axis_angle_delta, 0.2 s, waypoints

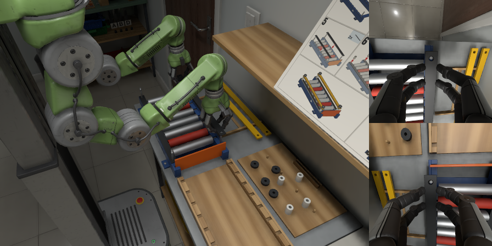R 476 -130 116, 10 0 -99, -99 -1 -10, 19, tips 18 -17 147, 18 18 146, -18 18 146, -18 -17 146. L 476 197 116, 10 0 -99, 99 1 10, 19, tips 18 18 146, 18 -17 146, -18 -17 146, -18 18 146. Base. Camera 118 -758 799, 25 69 -68, 92 -39 -5

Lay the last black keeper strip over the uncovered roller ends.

right position: 0.0 0.0 -0.4; rotation: 0.56 -0.75 -0.35 0.1; gripper: 0.5; thumb: 0.0 0.9 -0.3; index: 0.0 -1.4 -0.5; middle: 0.0 -1.4 -0.5; ring: 0.0 1.3 -0.5
left position: 0.0 0.0 -0.4; rotation: -0.23 -0.74 0.63 0.1; gripper: 0.4; thumb: 0.0 -0.9 -0.3; index: 0.0 1.2 -0.5; middle: 0.0 1.4 -0.5; ring: 0.0 -1.3 -0.5
base: 0.0 0.0 0.0
